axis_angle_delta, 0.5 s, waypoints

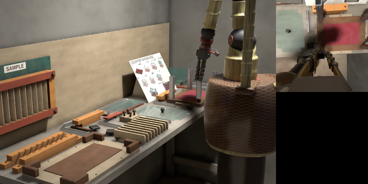R 343 -387 1041, 15 -3 -99, -11 -99 1, 30. Base. Camera -314 1939 1556, 41 -88 -25, -91 -42 -1

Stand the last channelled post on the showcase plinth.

position: -0.1 0.0 -2.7; rotation: -0.68 -0.71 0.16 0.1; gripper: 0.0
